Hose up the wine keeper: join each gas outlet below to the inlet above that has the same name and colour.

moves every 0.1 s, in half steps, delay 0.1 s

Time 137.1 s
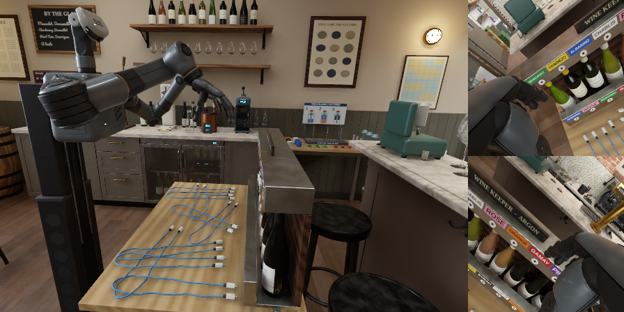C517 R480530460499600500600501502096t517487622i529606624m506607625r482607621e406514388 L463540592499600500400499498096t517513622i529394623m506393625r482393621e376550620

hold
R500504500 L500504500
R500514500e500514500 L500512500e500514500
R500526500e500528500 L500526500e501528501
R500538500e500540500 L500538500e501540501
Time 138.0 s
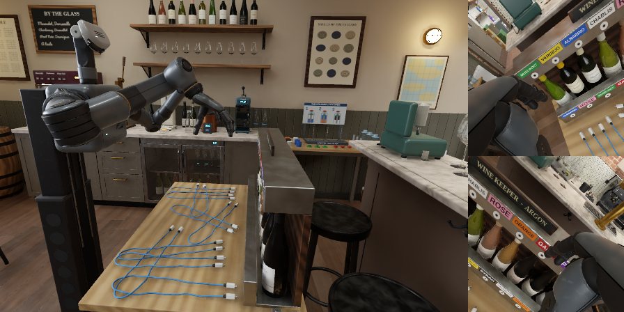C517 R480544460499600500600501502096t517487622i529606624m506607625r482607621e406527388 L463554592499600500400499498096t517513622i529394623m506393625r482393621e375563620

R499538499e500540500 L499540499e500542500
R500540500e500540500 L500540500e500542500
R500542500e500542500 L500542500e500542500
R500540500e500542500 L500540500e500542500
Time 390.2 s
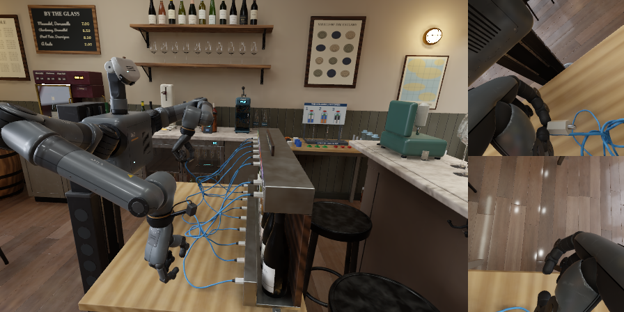C517 R463616385539580546454560435012t517526608i526566609m506544575r487540566e375527386 L446588515538592489592461490000t515462606i525446608m506455563r486457556e453531600

L534476428494554484500
L537476425492554486500
L538476424491554487500
L541476421489554485500
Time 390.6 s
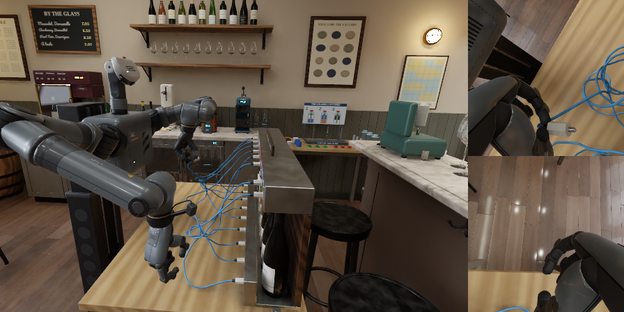C517 R463616385538580546454560435012t517526608i526566609m506544575r487540566e375527386 L455583498538587468576451457000t515462606i525446608m506455563r486457556e460530584

L544474418488554487500
L551474411488556490500
L564478410486554491500
L577484412488546492500
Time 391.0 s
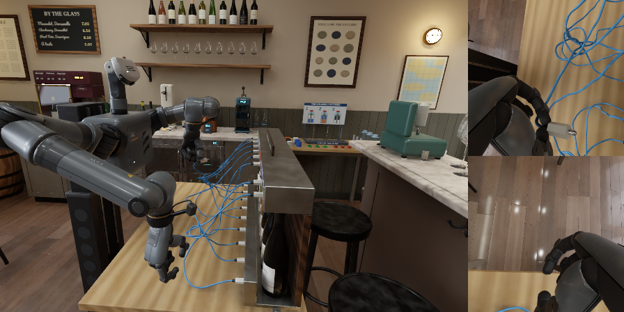C517 R463616385539580546454560435012t517526608i526566609m506544575r487540566e375527386 L468577476525579444546440435000t515461606i525446608m506455563r486457556e463530571

L591490419490530495500
L596496427494514497500
L593504441
L582506454497500497500
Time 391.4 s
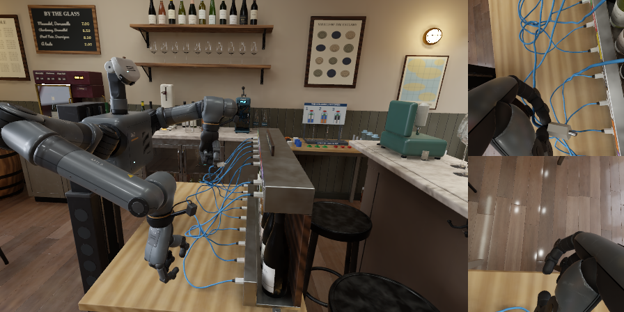C517 R463616385539580546454560435012t517526608i526566609m506544575r487540566e375527386 L485577462519578440538438432000t515461606i525446608m506455563r486457556e463532555

L568504467
L547504481
L523502492
L507500499t504491496i499509495
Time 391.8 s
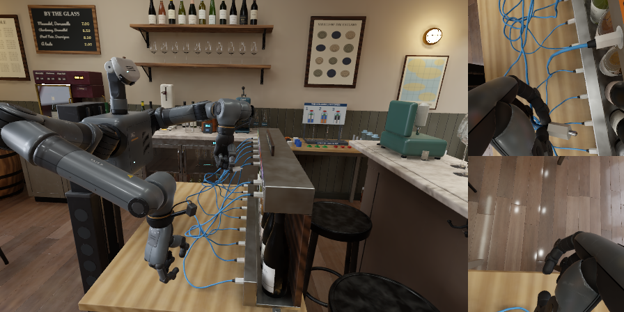C517 R463616385538580546454560435012t517526608i526566609m506544575r487540566e375527386 L495578457520577439538437432000t515461606i525446608m506455563r486457556e462533547

Lt503495498i499505497
Lt503496499
hold
Lt503495498
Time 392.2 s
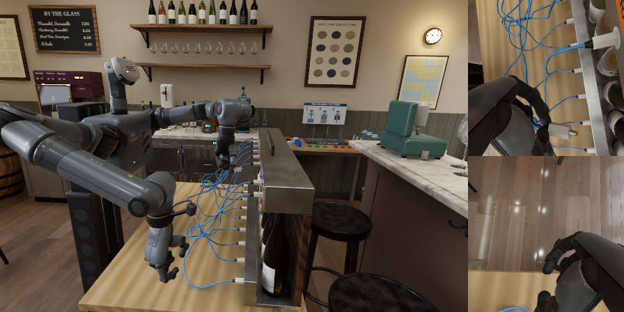C517 R463616385539580546454560435012t517526608i526566609m506544575r487540566e375527386 L496578457520577439538436433000t515462607i525446608m506455563r486457556e462533547

L500500500
hold
hold
L511502500500498503500
